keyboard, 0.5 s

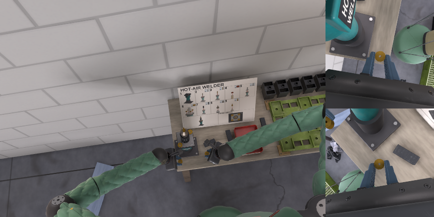R 76 1565 350, -39 91 17, 40 0 92, 23. L -86 1559 310, 42 90 5, 10 0 -99, 23. Camera 1621, -11 92 37, 99 11 0

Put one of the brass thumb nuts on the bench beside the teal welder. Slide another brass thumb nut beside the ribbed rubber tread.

R> f33 w1 x11 L> d6 f38 s3 x11
